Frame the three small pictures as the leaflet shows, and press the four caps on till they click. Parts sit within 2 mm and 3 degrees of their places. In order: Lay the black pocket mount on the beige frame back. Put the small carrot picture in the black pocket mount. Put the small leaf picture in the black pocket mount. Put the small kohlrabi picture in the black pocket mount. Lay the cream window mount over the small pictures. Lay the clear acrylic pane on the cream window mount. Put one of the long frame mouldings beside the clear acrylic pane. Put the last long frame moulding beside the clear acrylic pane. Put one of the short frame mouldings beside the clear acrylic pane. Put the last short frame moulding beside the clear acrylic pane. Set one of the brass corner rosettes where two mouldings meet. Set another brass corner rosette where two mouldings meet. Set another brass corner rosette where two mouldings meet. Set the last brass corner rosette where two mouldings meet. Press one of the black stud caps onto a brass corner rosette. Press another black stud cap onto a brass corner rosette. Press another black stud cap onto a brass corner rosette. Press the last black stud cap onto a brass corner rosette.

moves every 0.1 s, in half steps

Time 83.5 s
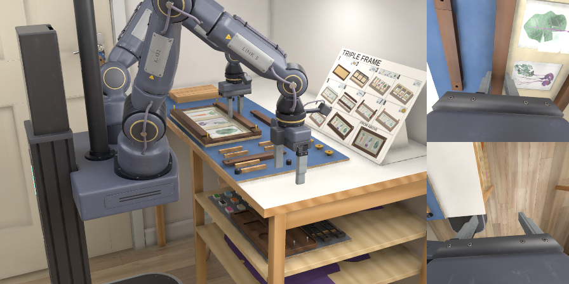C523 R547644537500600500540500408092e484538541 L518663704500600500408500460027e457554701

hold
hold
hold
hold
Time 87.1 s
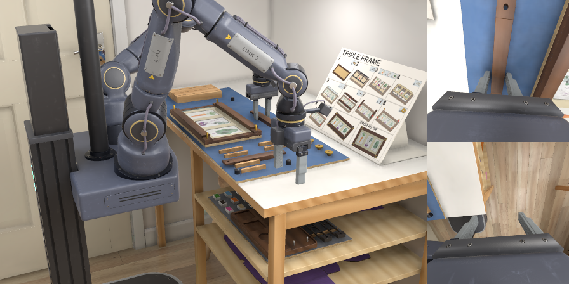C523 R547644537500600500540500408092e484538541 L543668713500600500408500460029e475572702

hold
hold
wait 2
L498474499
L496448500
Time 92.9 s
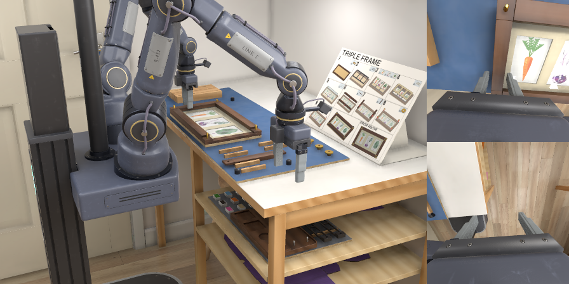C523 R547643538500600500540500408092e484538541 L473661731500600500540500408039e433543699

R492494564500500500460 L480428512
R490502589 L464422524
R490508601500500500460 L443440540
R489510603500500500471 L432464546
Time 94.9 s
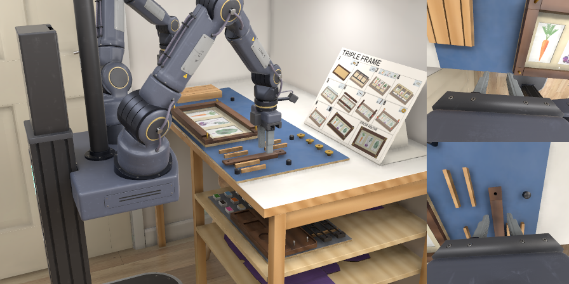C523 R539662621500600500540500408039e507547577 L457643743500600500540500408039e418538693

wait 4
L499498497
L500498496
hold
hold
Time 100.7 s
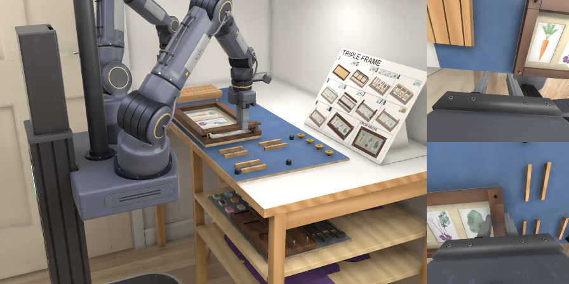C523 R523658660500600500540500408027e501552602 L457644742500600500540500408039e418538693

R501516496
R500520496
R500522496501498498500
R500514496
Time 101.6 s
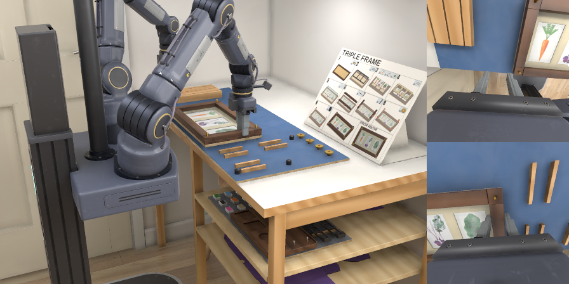C523 R523663660500600500540500408036e502554604 L457644742500600500540500408039e418538693

hold
hold
R498498499500500500500
hold
hold
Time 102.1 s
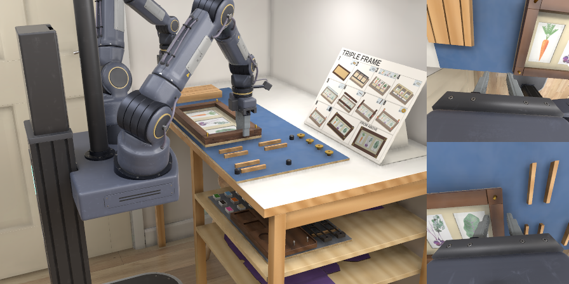C523 R523663660500600500541500409039e502554604 L457644742500600500540500408039e418538693

hold
R499474497
R505450498
R530440499
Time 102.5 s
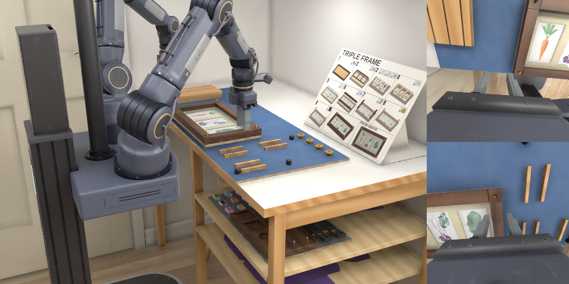C523 R525656660500600500541500409039e501552602 L457644742500600500540500408039e418538693

R561446499
R588466501
R603488500
R608498500
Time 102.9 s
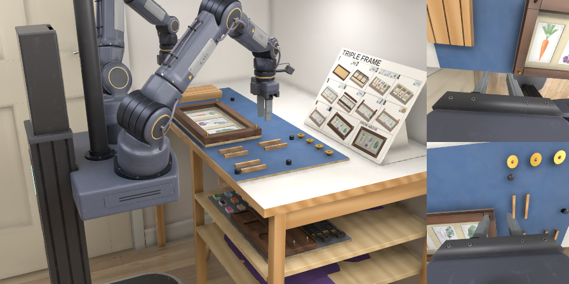C523 R544650661500600500541500409039e507555600 L457644742500600500540500408039e418538693

R610500501501502498500
R607500502
R599502501
R578520499
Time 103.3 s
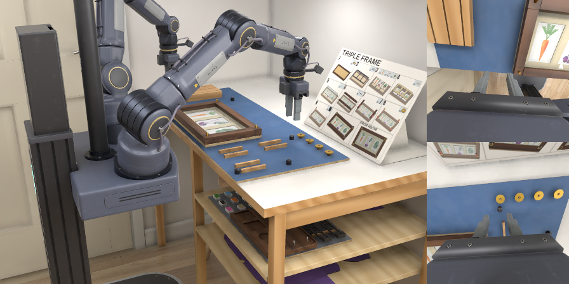C523 R567651662500600500540500408039e517568604 L457644742500600500540500408039e418538693

R552538499
R526544500
R507538499
R499522497
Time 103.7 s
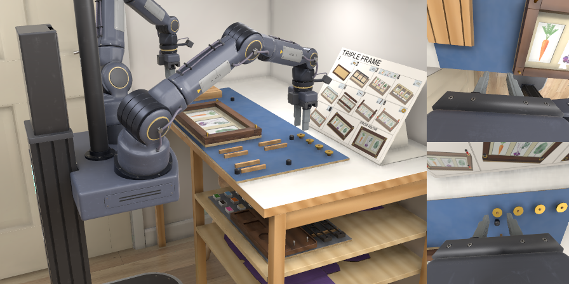C523 R572660662500600500540500408039e521577607 L457644742500600500540500408039e418538693

R499506497
hold
hold
R498512499
R498524499
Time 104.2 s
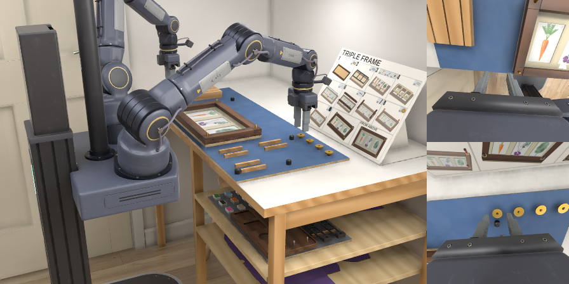C523 R572661662500600500540500408039e521578607 L457644742500600500540500408039e418538693

R498530499
R498524499
R499514497
R499504497
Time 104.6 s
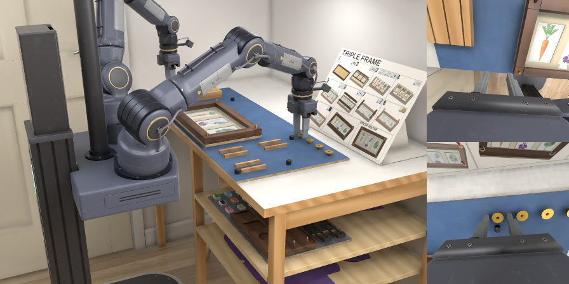C523 R572667662500600500540500408039e522580608 L457644742500600500540500408039e418538693

hold
R498498499500500500461
hold
hold
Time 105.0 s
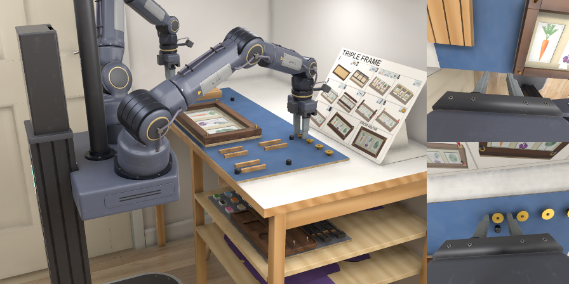C523 R572667662500600500540500408039e522580608 L457644742500600500540500408039e418538693

R499498497
hold
hold
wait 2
R499474497
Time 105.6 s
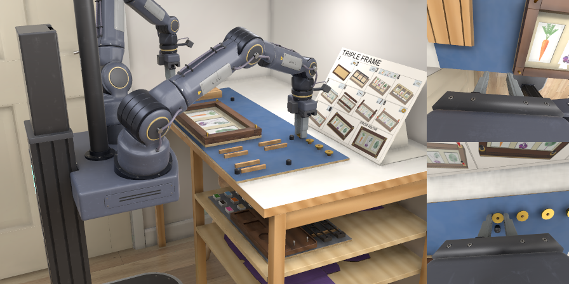C523 R572667662500600500540500408025e522580608 L457644742500600500540500408039e418538693

R497446497
R481424499
R461422500e479450483
R428446501
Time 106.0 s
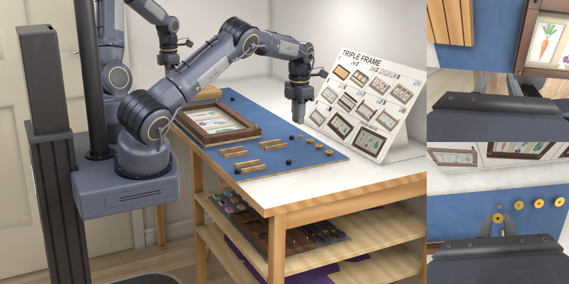C523 R568653662501600500540500408025e518571605 L457644742500600500540500408039e418538693

R403484506
R391500508
R391502508
R403502506
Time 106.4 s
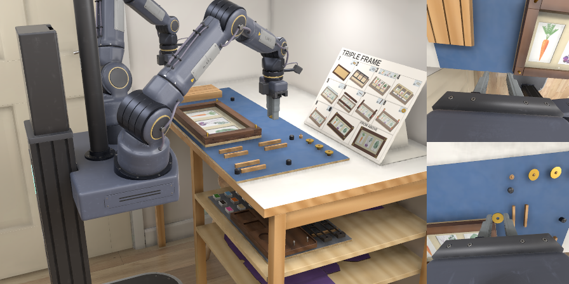C523 R546651664501600500540500408025e509559603 L457644742500600500540500408039e418538693

R421508505
R456520502
R483528500
R495520496
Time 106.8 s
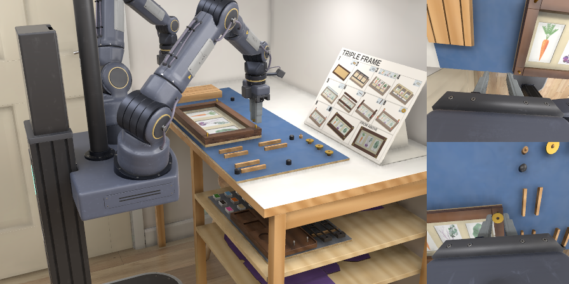C523 R535655665500600500540500408025e505557604 L457644742500600500540500408039e418538693

hold
hold
hold
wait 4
R500502500
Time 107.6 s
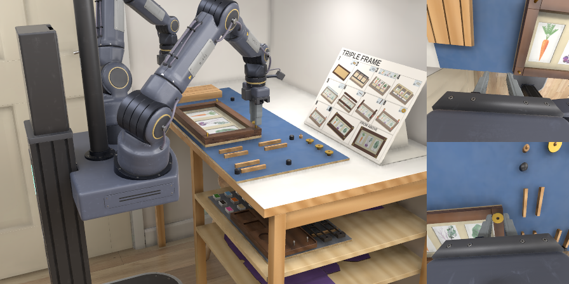C523 R535656665500600500540500408025e505557604 L457644742500600500540500408039e418538693

R500506500
R498508499
R499510497
R499512497
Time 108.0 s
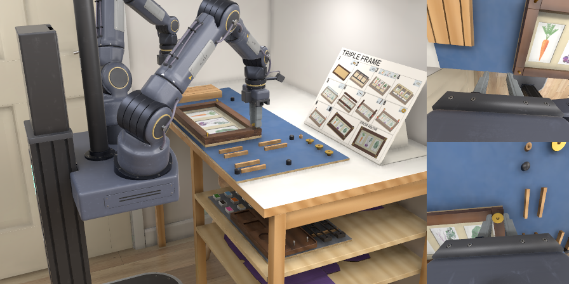C523 R534658666500600500540500408025e506558605 L457644742500600500540500408039e418538693

R499512497
R499508497
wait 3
R499498497500500500514
hold
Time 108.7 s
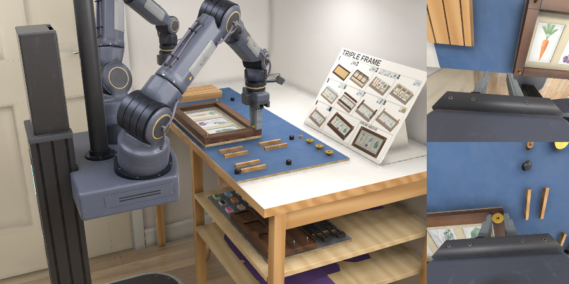C523 R534660665500600500540500408025e506558606 L457644742500600500540500408039e418538693

hold
hold
hold
hold
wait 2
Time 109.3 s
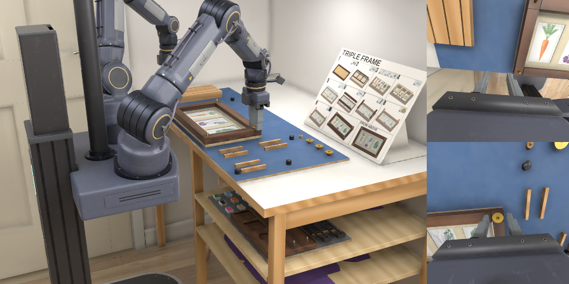C523 R534660665500600500540500408039e506558606 L457644742500600500540500408039e418538693

R501476498
R506456496
R532452485
R562462473
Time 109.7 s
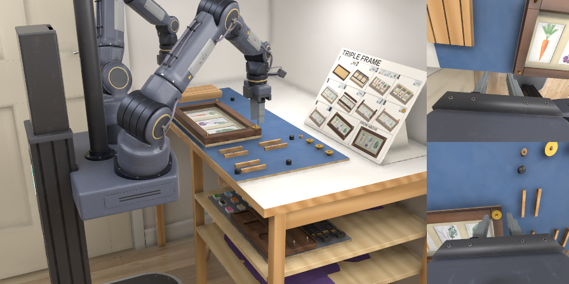C523 R537653664501600500540500408039e506556603 L457644742500600500540500408039e418538693

R585478465
R593492462
R595500461
R593500462
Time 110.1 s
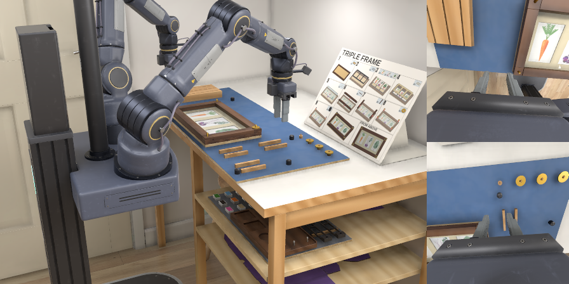C523 R557650657500600500540500408039e514561599 L457644742500600500540500408039e418538693

R591498461
R588504464
R564522474
R540540481
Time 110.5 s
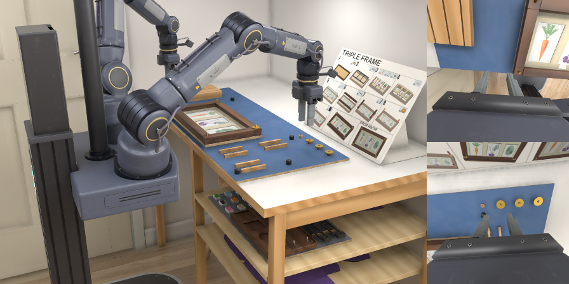C523 R575652650500600500540500408039e521570598 L457644742500600500540500408039e418538693

R517544490
R503536497
R498520499
hold
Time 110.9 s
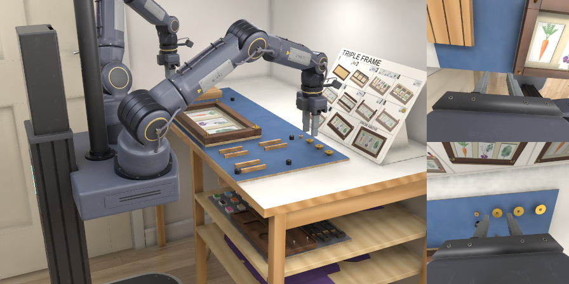C523 R577660649500600500540500408039e524574599 L457644742500600500540500408039e418538693

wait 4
R499500497
hold
hold
hold
R500512500
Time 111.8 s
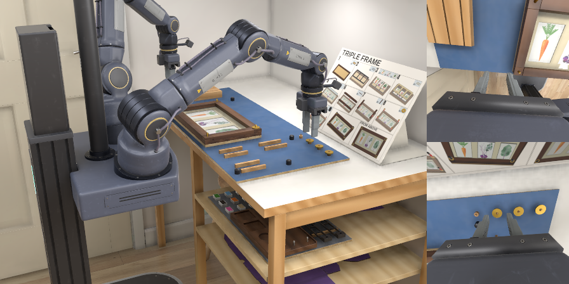C523 R578661649500600500540500408039e524574599 L457644742500600500540500408039e418538693

R499524502
R500528500
R499524497
R499514497
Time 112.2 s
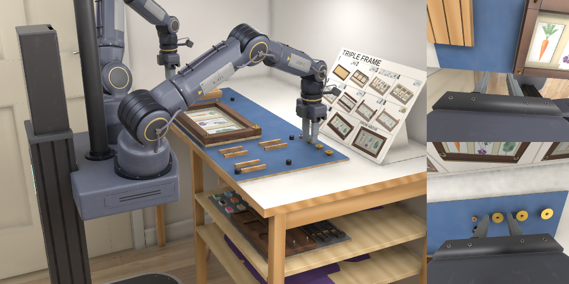C523 R578667650500600500540500408039e525577600 L457644742500600500540500408039e418538693

hold
hold
R499498497500500500461
hold
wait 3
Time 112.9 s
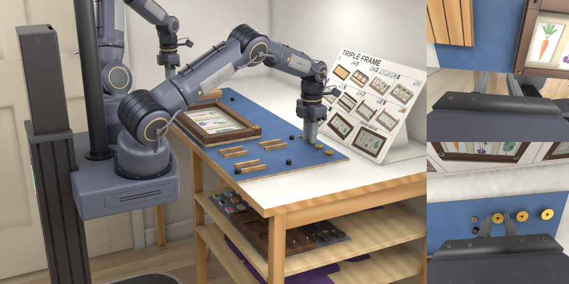C523 R578667650500600500540500408025e525577600 L457644742500600500540500408039e418538693

hold
hold
hold
R499474497
R496448499
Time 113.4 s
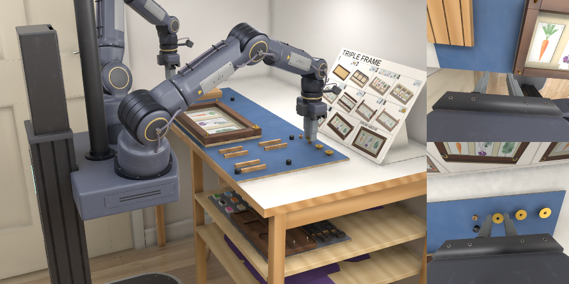C523 R578663649500600500540500408025e525576600 L457644742500600500540500408039e418538693

R484426498
R465422495
R433446495
R405480496
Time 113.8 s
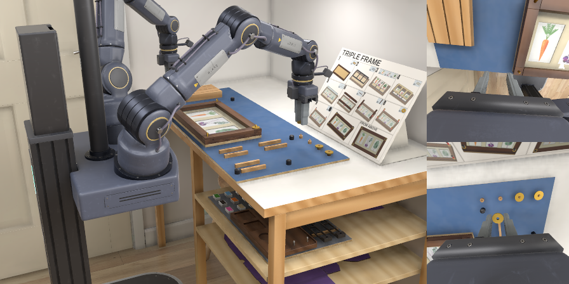C523 R567650649501600500540500408025e518565596 L457644742500600500540500408039e418538693

R389498497e460444477
R387500496
R390500495
R389500497
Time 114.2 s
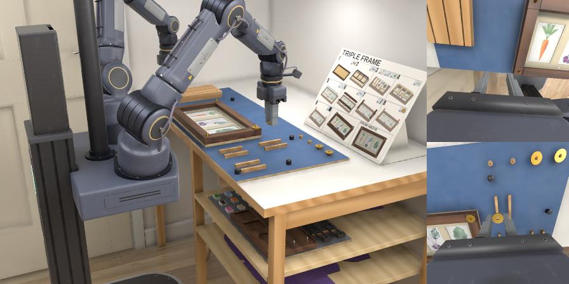C523 R543651649501600500540500408025e509553592 L457644742500600500540500408039e418538693

R391500497
R389500497
R392498495
R390498495
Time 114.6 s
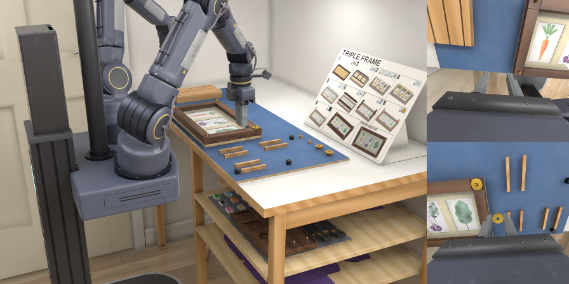C523 R519651648501600500540499408025e498545590 L457644742500600500540500408039e418538693

R392500495
R394502496
R408504498
R425508498
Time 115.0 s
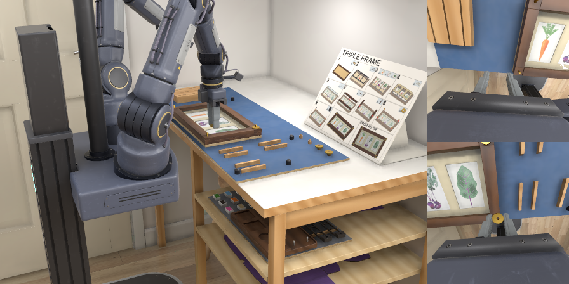C523 R498652648501600500540499408025e489540591 L457644742500600500540500408039e418538693

R457518496
R482526497
R496520499
R501506498502500501500
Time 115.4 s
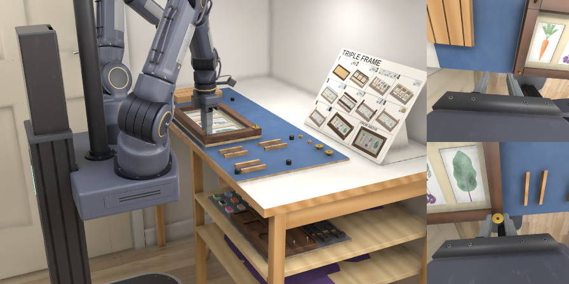C523 R494656648500600500540500408025e488541594 L457644742500600500540500408039e418538693

R499500497
hold
hold
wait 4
R501502498
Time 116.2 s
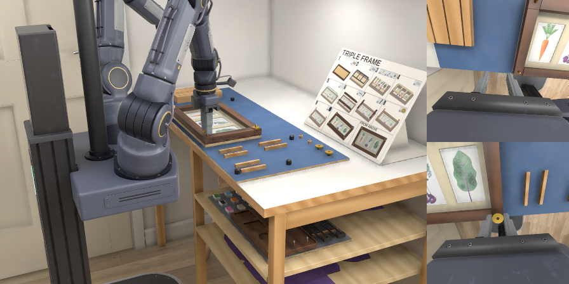C523 R494656648500600500540500408025e488541594 L457644742500600500540500408039e418538693

R501506498
R501508498
R501508498
R501510498
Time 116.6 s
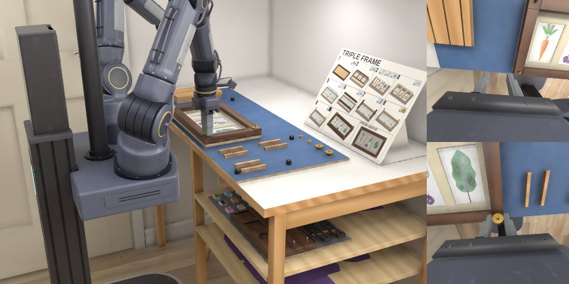C523 R494658648500600500540500408025e488542595 L457644742500600500540500408039e418538693

R499512497
R499510497
hold
hold
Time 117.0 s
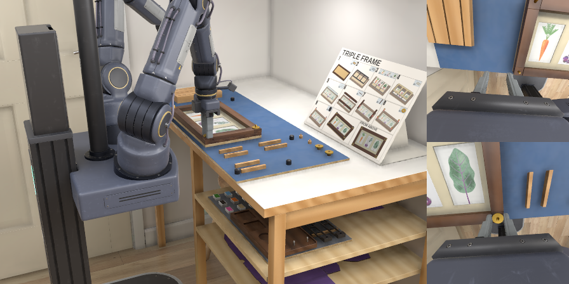C523 R494660648500600500540500408025e489542596 L457644742500600500540500408039e418538693

hold
R499498497500500500514
hold
hold
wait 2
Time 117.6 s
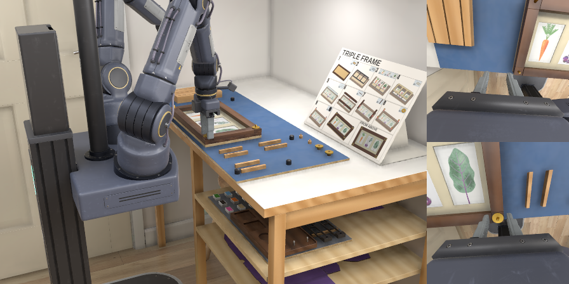C523 R494660648500600500540500408039e489542596 L457644742500600500540500408039e418538693

hold
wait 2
R501476498
R508452497501498498500
R542452493505492493500
